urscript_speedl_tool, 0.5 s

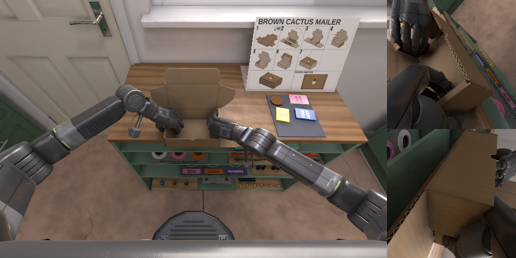R 93 578 417, 0 52 85, -100 0 0, 0, tips 15 41 124, 21 52 125, 4 52 125, -12 52 122, -27 49 109. L -96 589 382, -7 99 14, -100 -7 -2, 26, tips 16 -30 124, 21 -71 125, 4 -71 125, -13 -69 122, -28 -67 109. Base. Head 0 55. Camera 1400, 0 83 55, 100 0 0

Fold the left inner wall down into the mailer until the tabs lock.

speedl(in_tool([0.000, 0.000, 0.000, 0.00, 0.00, 0.00]), a=5) # right
rq_move(255) # right
set_thumb([0.000, 0.000, 0.000]) # right
set_index([0.000, 0.000, 0.000]) # right
set_middle([0.000, 0.000, 0.000]) # right
set_ring([0.000, 0.000, 0.000]) # right
set_little([0.000, 0.000, 0.000]) # right
speedl(in_tool([0.001, 0.006, -0.003, 0.28, 0.00, -0.01]), a=5) # left
rq_move(234) # left
set_thumb([0.002, -0.012, -0.005]) # left
set_index([-0.001, 0.007, -0.002]) # left
set_middle([0.000, 0.007, -0.002]) # left
set_ring([0.002, 0.003, -0.001]) # left
set_little([0.000, 0.003, 0.000]) # left
set_base([0.000, 0.000, 0.000])
set_head([0.00, 0.00])
